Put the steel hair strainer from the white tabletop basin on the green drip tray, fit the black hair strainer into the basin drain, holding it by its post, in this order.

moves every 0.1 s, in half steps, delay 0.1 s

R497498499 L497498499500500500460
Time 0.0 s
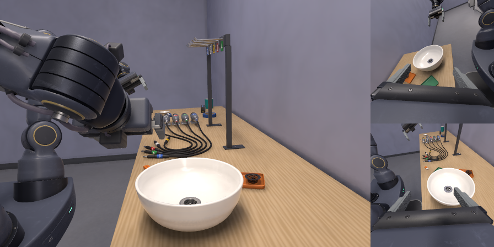C513 R471530361500551586600501499110e397475319 L447522478536539415411542482110e370473480

L508510482502494504460
L525528455501486508460
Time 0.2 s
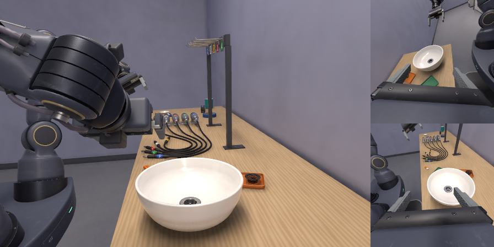C513 R471530361500551586600501499110e397475319 L448523477536539416411542482110e370473480

L539542434501480513500
L546550424502474516460
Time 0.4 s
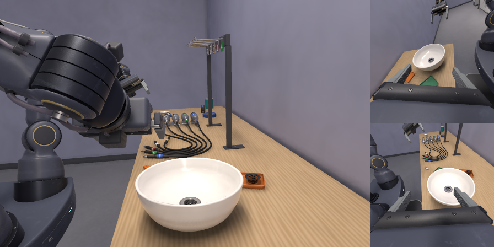C513 R471530361500551586600501499110e397475319 L452527471540541418411538476099e368472479

L546552424502470516460
L546554422503466518460
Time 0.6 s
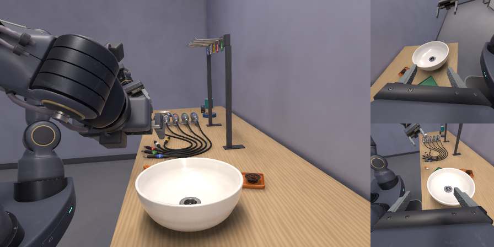C513 R471530361500551586600501499110e397475319 L457532463545544422411533468071e367472478

L545554425504466520460
L544552429504466520460
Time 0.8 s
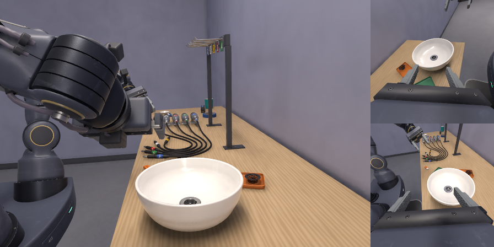C513 R471530361500551586600501499110e397475319 L462539454551549429414527457066e366472478

L543554432501466519460
L541554433501466519465
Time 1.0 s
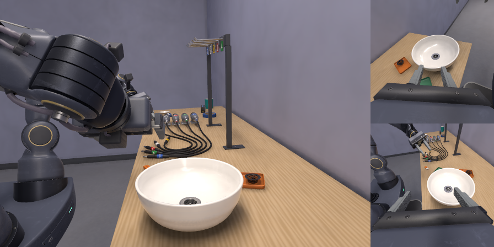C513 R471530361500551586600501499110e397475319 L467544447555554436418521447038e367472479

L540554435504466520500
L540554435504466520500
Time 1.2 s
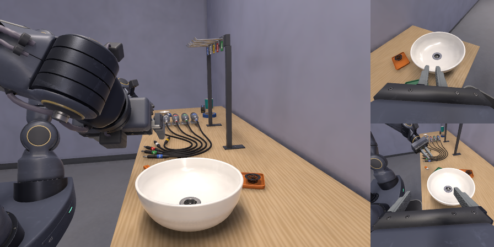C513 R471530361500551586600501499110e397475319 L472551439558558443424515437010e372473481

L537548443502470516500
L529540451501476513500
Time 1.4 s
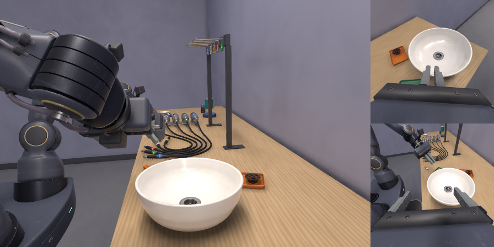C513 R471530361500551586600501499110e397475319 L477557432560564451431511429010e379474482

L525536457501478513500
L525538457501478513500
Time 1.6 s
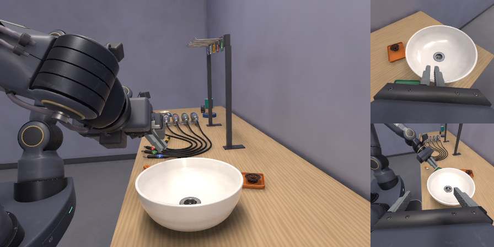C513 R471530361500551586600501499110e397475319 L480561427561567457437508423010e386474480

L529542455503478512500
L528546454504478514500
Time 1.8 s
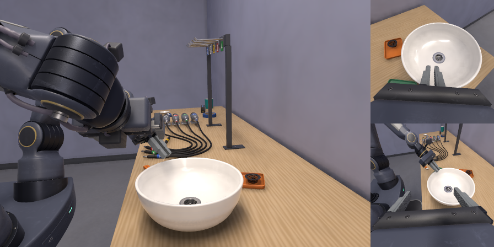C513 R471530361500551586600501499110e397475319 L483566423561570462443505418010e393473473

L532550447502476514500
L537560439502472514500
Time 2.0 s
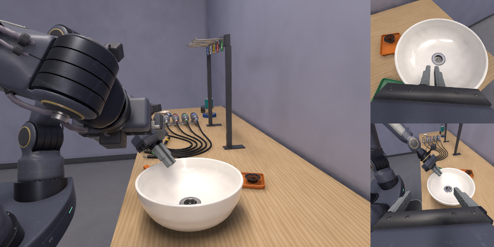C513 R471530361500551586600501499110e397475319 L487571417560574468450503413010e399473462

L536560441503476512500
L527546452502482510500
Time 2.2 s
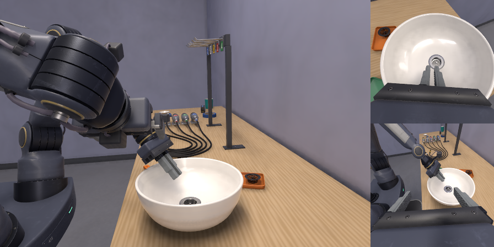C513 R471530360500551586600501499110e397475319 L491578410558577475459501409010e405475446

L516528472500488506500
L504510490
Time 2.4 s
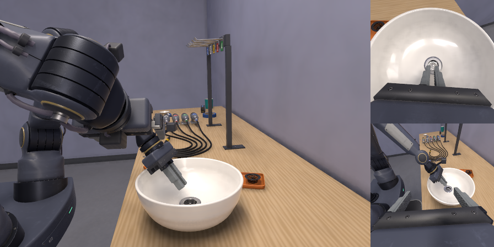C513 R471530360500551586600501499110e397475319 L494583405557579479465500406010e409478434

hold
hold
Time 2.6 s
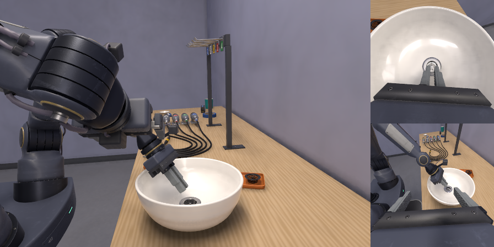C513 R471530360500551586600501499110e397475319 L494584405557580480466500406010e409479430

hold
hold
hold
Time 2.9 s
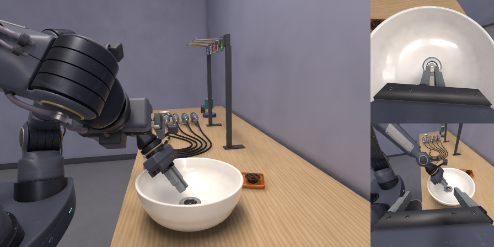C513 R471530360500551586600501499110e397475319 L494584405557580479466500406010e409479430

L496498502
hold
L496498502
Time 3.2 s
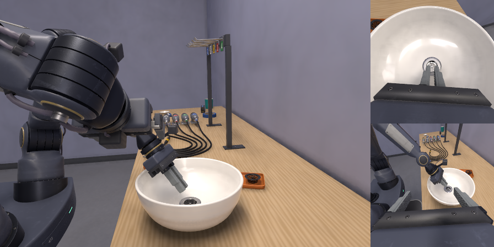C513 R471530360500551586600501499110e397475319 L494584405557580479466500406010e409479430

hold
hold
L512508497
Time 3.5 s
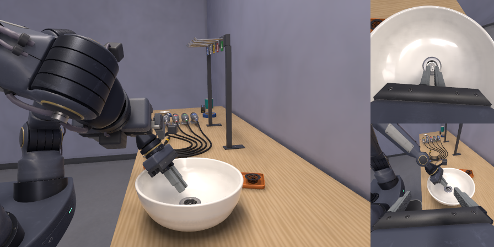C513 R471530360500551586600501499110e397475319 L494583405557580479466500406010e409479431

L525520492
L525528492
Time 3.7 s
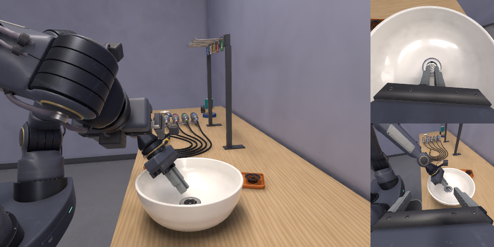C513 R471530360500551586600501499110e397475319 L496585404557580479465500406010e410480430

L517530495
L508526499
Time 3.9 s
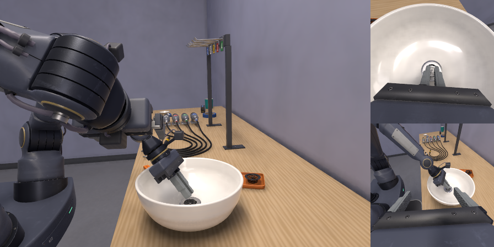C513 R471530360500551586600501499110e397475319 L499588403557580479466500406010e414482429

L502520499
L498514501
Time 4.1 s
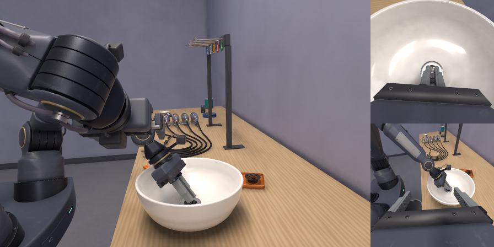C513 R471530360500551586600501499110e397475319 L500591403557580479466500406010e417484430

L499512503
hold
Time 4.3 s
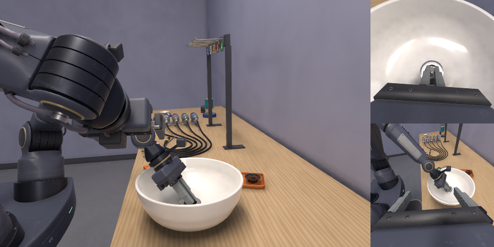C513 R471530360500551586600501499110e397475319 L500593403557580479466500406010e419485430

L496500502
hold
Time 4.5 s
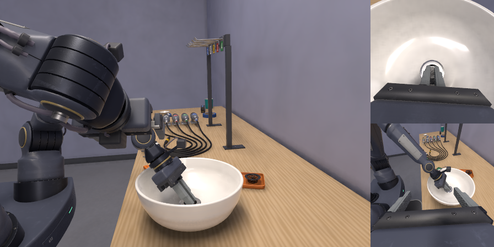C513 R471530360500551586600501499110e397475319 L500593403557580479465500406010e420485431

hold
L498498501500500500490
hold
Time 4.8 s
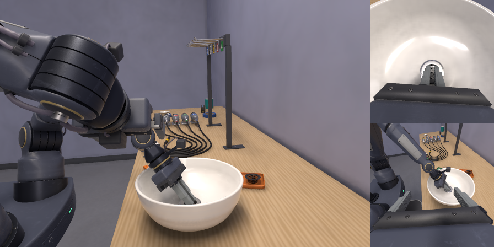C513 R471530360500551586600501499110e397475319 L499593403557580479465500406010e420485431

hold
hold
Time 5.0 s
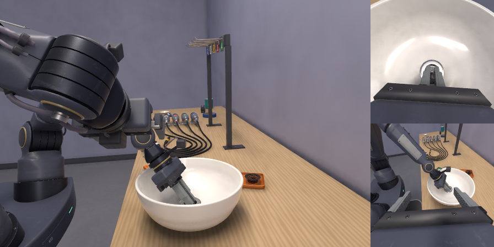C513 R471530360500551586600501499110e397475319 L499593403557580479465500406010e420485431

hold
hold
